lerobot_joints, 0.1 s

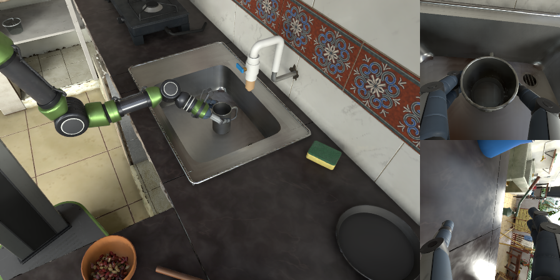R joints 0 16 110 0 -111 0, 665 -221 1036, 82 0 -57, 57 0 82, 126, tips 0 -75 146, 12 74 147, -12 74 147. L joints 69 11 83 52 -53 52, 375 788 892, 28 77 -58, 94 -35 0, 66, tips 0 40 145, 12 -40 147, -12 -45 146. Torso joints 656. Camera 937 120 1740, -45 48 -76, 73 69 0
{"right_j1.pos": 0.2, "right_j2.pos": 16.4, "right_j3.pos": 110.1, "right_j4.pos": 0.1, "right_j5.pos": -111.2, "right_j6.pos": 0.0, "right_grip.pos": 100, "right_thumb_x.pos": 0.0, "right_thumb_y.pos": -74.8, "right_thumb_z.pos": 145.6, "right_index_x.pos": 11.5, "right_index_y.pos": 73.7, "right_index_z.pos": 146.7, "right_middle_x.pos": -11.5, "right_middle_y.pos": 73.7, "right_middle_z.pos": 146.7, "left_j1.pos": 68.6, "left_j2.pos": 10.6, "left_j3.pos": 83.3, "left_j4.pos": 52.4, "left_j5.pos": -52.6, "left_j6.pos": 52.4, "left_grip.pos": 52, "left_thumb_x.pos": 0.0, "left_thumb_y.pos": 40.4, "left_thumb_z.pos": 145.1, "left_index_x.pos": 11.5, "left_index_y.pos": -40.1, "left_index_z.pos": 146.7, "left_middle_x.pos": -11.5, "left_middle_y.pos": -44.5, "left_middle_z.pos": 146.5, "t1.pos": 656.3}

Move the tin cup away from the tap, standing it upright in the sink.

{"right_j1.pos": 0.2, "right_j2.pos": 16.4, "right_j3.pos": 110.1, "right_j4.pos": 0.1, "right_j5.pos": -111.2, "right_j6.pos": 0.0, "right_grip.pos": 100, "right_thumb_x.pos": 0.0, "right_thumb_y.pos": -74.8, "right_thumb_z.pos": 145.6, "right_index_x.pos": 11.5, "right_index_y.pos": 73.6, "right_index_z.pos": 146.8, "right_middle_x.pos": -11.5, "right_middle_y.pos": 73.6, "right_middle_z.pos": 146.8, "left_j1.pos": 69.6, "left_j2.pos": 9.4, "left_j3.pos": 83.4, "left_j4.pos": 53.5, "left_j5.pos": -52.7, "left_j6.pos": 50.7, "left_grip.pos": 40, "left_thumb_x.pos": 0.0, "left_thumb_y.pos": 23.5, "left_thumb_z.pos": 142.9, "left_index_x.pos": 11.5, "left_index_y.pos": -27.7, "left_index_z.pos": 145.0, "left_middle_x.pos": -11.5, "left_middle_y.pos": -24.2, "left_middle_z.pos": 144.4, "t1.pos": 656.4}
